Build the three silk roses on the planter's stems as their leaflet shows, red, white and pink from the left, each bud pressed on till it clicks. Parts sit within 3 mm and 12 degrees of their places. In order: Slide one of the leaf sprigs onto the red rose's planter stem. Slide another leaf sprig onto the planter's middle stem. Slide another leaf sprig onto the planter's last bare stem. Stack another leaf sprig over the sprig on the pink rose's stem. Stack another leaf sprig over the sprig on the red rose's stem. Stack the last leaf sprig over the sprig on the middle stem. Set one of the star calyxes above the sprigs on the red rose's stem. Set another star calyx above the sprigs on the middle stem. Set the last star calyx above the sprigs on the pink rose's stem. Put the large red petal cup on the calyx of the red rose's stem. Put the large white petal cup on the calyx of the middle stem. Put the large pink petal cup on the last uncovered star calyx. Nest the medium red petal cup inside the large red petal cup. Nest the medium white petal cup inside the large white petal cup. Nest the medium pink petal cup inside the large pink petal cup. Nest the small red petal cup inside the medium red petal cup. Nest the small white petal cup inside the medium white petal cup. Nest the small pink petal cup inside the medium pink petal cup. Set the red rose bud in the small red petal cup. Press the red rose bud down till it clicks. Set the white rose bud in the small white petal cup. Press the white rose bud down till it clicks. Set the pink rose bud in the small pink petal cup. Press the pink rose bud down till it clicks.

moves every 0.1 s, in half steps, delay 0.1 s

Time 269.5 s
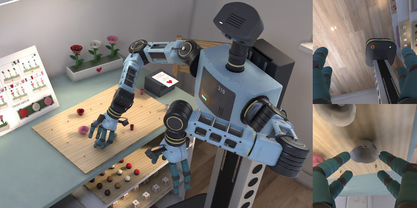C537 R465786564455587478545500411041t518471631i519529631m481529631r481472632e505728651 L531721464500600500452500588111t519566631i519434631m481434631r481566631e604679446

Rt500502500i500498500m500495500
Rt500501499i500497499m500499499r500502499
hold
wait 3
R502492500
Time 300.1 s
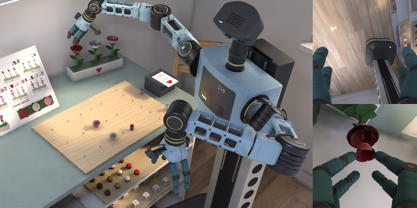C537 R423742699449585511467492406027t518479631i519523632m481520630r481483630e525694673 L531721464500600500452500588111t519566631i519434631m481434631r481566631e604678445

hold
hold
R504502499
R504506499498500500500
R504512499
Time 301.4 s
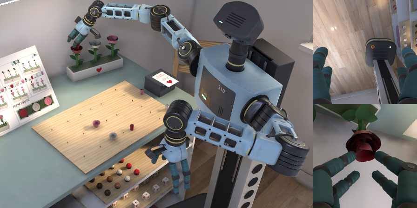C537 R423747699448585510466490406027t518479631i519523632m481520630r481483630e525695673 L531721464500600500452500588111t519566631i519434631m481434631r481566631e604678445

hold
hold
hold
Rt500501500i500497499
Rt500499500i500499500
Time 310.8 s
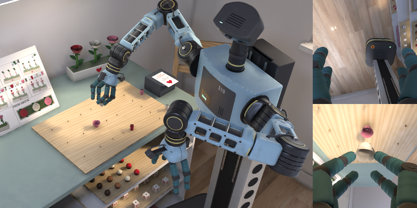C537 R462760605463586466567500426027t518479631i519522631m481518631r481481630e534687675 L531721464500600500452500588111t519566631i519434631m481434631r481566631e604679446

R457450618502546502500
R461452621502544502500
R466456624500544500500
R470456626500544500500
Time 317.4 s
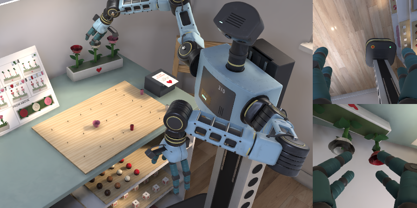C537 R447740693454586521460501408038t519472631i519527631m481527631r481473631e547676674 L531721464500600500452500588111t519566631i519434631m481434631r481566631e604679446

R525484359498468498500
R525488359498468498500
R525494359498466500500
R525498359498466500500
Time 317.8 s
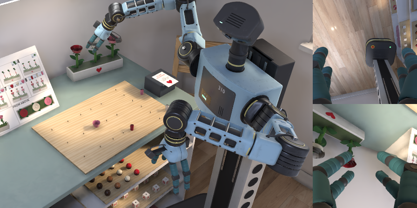C537 R449738673452586514475501403038t519472631i519527631m481527631r481473631e550672673 L531721464500600500452500588111t519566631i519434631m481434631r481566631e604679446

R525504359498466500500e498500500
R525508359498468498500
R525516359498468498500
R526524361498468498500
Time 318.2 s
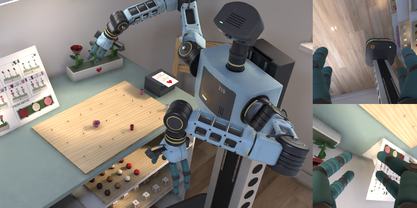C537 R453739646450586504495501400038t519472631i519527631m481527631r481473631e549671672 L531721464500600500452500588111t519566631i519434631m481434631r481566631e604678446

R524534363498468498500
R524542365498468500500
R523552369498466500500
R524564375498466500500
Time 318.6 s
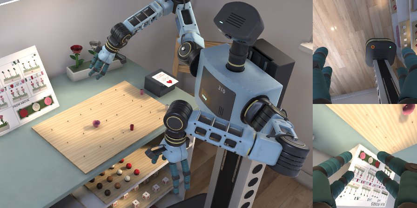C537 R456744626450587496511501401038t518472631i519527631m481527631r481473631e544673672 L531721464500600500452500588111t519566631i519434631m481434631r481566631e604678446

R521576386498468500500
R521588398498468500500
R517602412498468500500
R516612429498468500500
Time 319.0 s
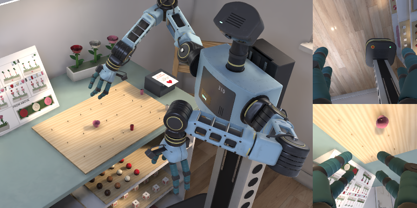C537 R459757607452587486529501404038t519472631i519527631m481527631r481473631e531682672 L531721464500600500452500588111t519566631i519434631m481434631r481566631e604678446

R512610448498474500500
R511602464498478500500
R509576480498486500500
R507552491
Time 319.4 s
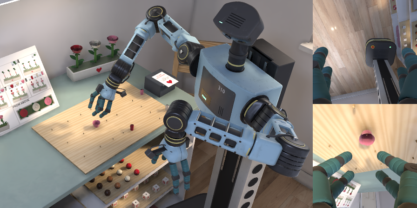C537 R460775598455587479543500410038t519472631i519527631m481527631r481473631e522696671 L531721464500600500452500588111t519566631i519434631m481434631r481566631e604679446

R504526497500496500500
hold
hold
hold
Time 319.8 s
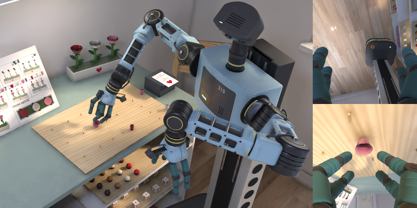C537 R461780598456587477545500411038t519472631i519527631m481527631r481473631e520700670 L531721464500600500452500588111t519566631i519434631m481434631r481566631e604679446

hold
hold
hold
R500500502
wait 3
R498504498
R491512495
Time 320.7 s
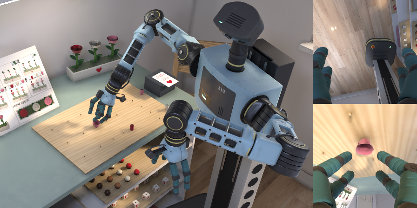C537 R460780598456587477545500411038t519472631i519527631m481527631r481473631e520700670 L531721464500600500452500588111t519566631i519434631m481434631r481566631e604679446

R487522492
R485528492
R489526494
R495518497
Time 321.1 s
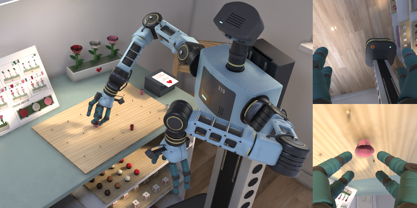C537 R458783597456587477545500411038t519472631i519527631m481527631r481473631e519704669 L531721464500600500452500588111t519566631i519434631m481434631r481566631e604679446

R500510500
hold
hold
hold
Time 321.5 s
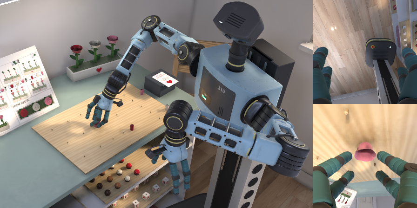C537 R457786596456587477545500411038t518472631i519527631m481527631r481473631e518707669 L531721464500600500452500588111t519566631i519434631m481434631r481566631e604679446

Rt500506500i500495500m500496500r500505500
hold
Rt500506500i500494500m500496500r500505500
Rt500506500i500494500m500496500r500505500
Rt500501499i500499499m500496500r500505500
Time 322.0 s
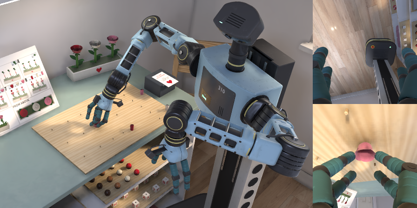C537 R457786596456587477545500411029t518478631i519523631m481523631r481478631e518707669 L531721464500600500452500588111t519566631i519434631m481434631r481566631e604679446

Rt500500499i500500499m500496500
Rt500503499i500495499m500499500
hold
Rt500504500
hold
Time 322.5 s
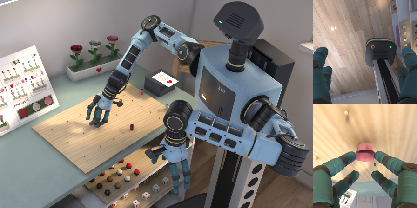C537 R457786596456587477545500411027t518479631i519522632m481520631r481482631e518707669 L531721464500600500452500588111t519566631i519434631m481434631r481566631e604679446

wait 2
R502490500
R502482500
R503464506500502500500
R502448516500508500500
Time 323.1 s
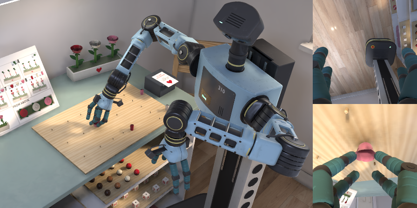C537 R457785596456587477545500411027t518480632i519523632m481520631r481483631e518706669 L531721464500600500452500588111t519566631i519434631m481434631r481566631e604679446

R504434538500518500500
R505426562500526500500
R505424586500536500500
R505426604500542500500
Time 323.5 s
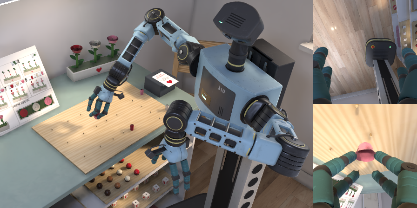C537 R458775602454587481538500408027t518480632i519523632m481520631r481483631e521696671 L531721464500600500452500588111t519566631i519434631m481434631r481566631e604679446

R505432616500548500500
R506434622500550500500
R507438626500550500500
R507442626500550500500
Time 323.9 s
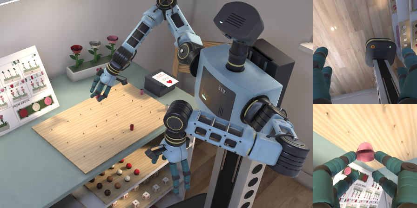C537 R458764620451587493514500401027t518480632i519523632m481520631r481483631e533679672 L531721464500600500452500588111t519566631i519434631m481434631r481566631e604679446

R507444628500548500500
R507446630500548500500
R507448630500550500500
R508450632502550500500
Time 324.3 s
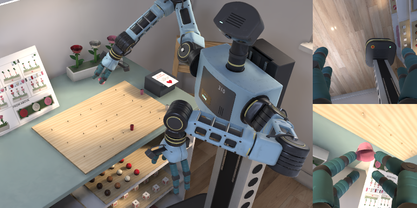C537 R460753644451587508483499402027t518480632i519523632m481520631r481483631e548667670 L531721464500600500452500588111t519566631i519434631m481434631r481566631e604679446

R510454632502550500500
R510456632500548500500
R510458632500548500500
R510460632500548500500
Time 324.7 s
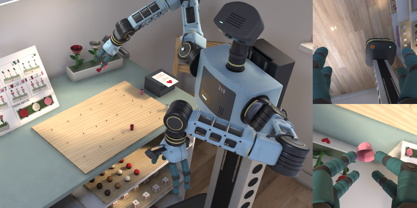C537 R461746666455587521456499410027t518480632i519523632m481520631r481483631e554664669 L531721464500600500452500588111t519566631i519434631m481434631r481566631e604679446

R510464634502550500500
R510468634502550500500
R512472634502550500500
R512476636502548500500
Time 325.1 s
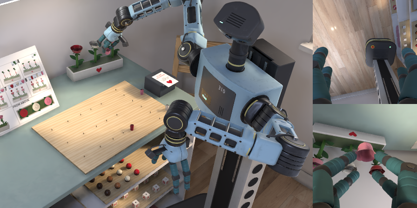C537 R463740689463587533433499426027t518480632i519523632m481520631r481483631e554664668 L531721464500600500452500588111t519566631i519434631m481434631r481566631e604679446

R512482636502548500500
R512488636502548500500
R510494634502550500500
R511502630502548500500
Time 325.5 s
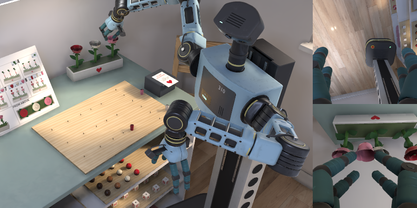C537 R465738709472587540417499444027t518480632i519523632m481520631r481483631e551666669 L531721464500600500452500588111t519566631i519434631m481434631r481566631e604679446

R511512614502542500500e453540513
R509520590502532502500e460540514
R507522558504520501500e471530510
R504520530504512501500
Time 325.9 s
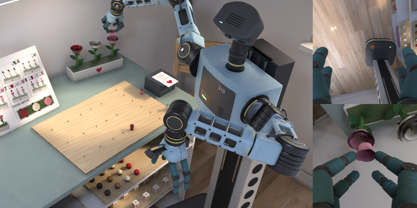C537 R467740730483587546405499468027t518480632i519523632m481520631r481483631e542673672 L531721464500600500452500588111t519566631i519434631m481434631r481566631e604678446

hold
R502504502502502500500
hold
hold
